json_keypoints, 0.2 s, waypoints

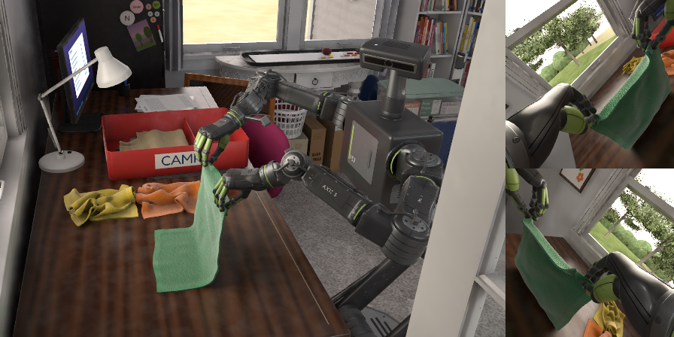R 550 -91 263, 35 18 -92, 82 41 39, 1, tips 19 43 122, 21 59 126, 4 58 125, -13 52 122, -28 54 110. L 553 149 263, 35 -18 -92, -82 41 -40, 0, tips 14 -41 123, 21 -57 126, 4 -56 126, -12 -50 122, -28 -52 110. Base. Camera 842 1271 956, -27 -85 -45, -96 28 5
{"right": {"points": [507.5, -112.3, 373.5, 541.3, -95.4, 259.1, 558.5, -86.8, 267.4], "thumb": [18.8, 42.5, 122.4], "index": [21.2, 59.2, 126.0], "middle": [4.3, 57.7, 125.0], "ring": [-12.6, 52.1, 121.8], "little": [-28.0, 54.4, 109.6]}, "left": {"points": [510.4, 170.0, 373.1, 544.8, 153.0, 259.0, 561.2, 144.8, 266.9], "thumb": [14.1, -41.5, 123.1], "index": [21.1, -56.6, 126.1], "middle": [4.4, -55.8, 125.6], "ring": [-12.3, -49.5, 122.0], "little": [-28.0, -51.6, 109.6]}, "base": [0.0, 0.0, 0.000]}

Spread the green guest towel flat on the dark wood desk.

{"right": {"points": [485.6, -111.1, 344.6, 513.4, -95.9, 228.5, 529.9, -86.9, 235.3], "thumb": [17.4, 55.9, 116.9], "index": [20.2, 47.6, 121.7], "middle": [4.0, 52.8, 123.3], "ring": [-12.6, 52.2, 121.8], "little": [-27.8, 55.1, 109.6]}, "left": {"points": [488.2, 168.1, 345.2, 516.5, 153.6, 229.1, 533.1, 144.7, 236.0], "thumb": [16.6, -54.8, 118.0], "index": [20.2, -45.7, 122.1], "middle": [4.1, -50.4, 123.3], "ring": [-12.3, -49.4, 122.0], "little": [-27.8, -52.3, 109.6]}}
